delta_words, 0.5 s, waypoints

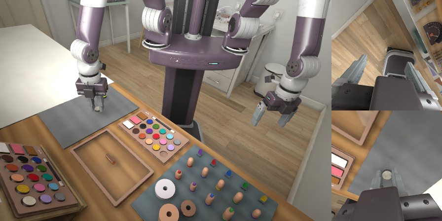R -230 470 542, -1 100 0, -100 -1 -2, 24. L 415 440 481, 0 100 0, -100 0 -2, 94. Base. Camera 1265, 5 65 76, 100 -8 0

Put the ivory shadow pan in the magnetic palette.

R right 159 up 17 near 105 tipaway 0 close 24 L right 1 tipaway 0 B500500500
